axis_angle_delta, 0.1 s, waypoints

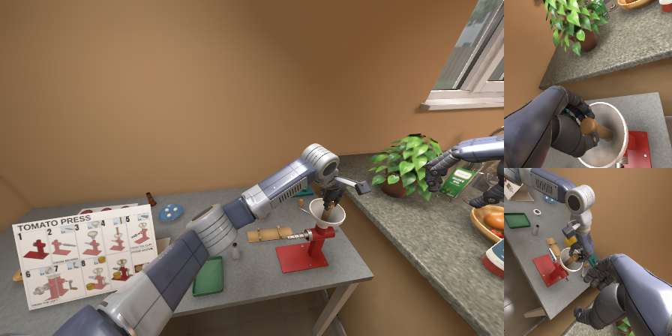R 411 -360 505, 2 -3 -100, 73 68 -1, 42, tips 15 18 124, 21 76 125, 4 75 126, -12 76 122, -28 78 109. L 561 -214 311, 0 -2 -100, -70 71 -1, 22, tips 15 -28 124, 21 -64 126, 3 -66 125, -13 -58 122, -27 -60 109. Base. Camera 123 6 722, 84 9 -54, 11 -99 0

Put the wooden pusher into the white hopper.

right position: -0.8 -0.5 0.0; rotation: 0.57 0.37 -0.73 3.4; gripper: 4.3; thumb: 0.0 0.0 0.0; index: 0.0 0.1 0.0; middle: 0.0 0.0 0.0; ring: 0.0 -0.1 0.0; little: 0.0 0.0 0.0
left position: 0.0 0.0 -0.4; gripper: 0.8; thumb: 0.2 -1.9 -0.6; index: -0.1 1.3 -0.4; middle: 0.1 0.7 -0.3; ring: 0.0 -0.1 0.0; little: 0.0 -0.1 0.0
base: 0.0 0.0 0.0
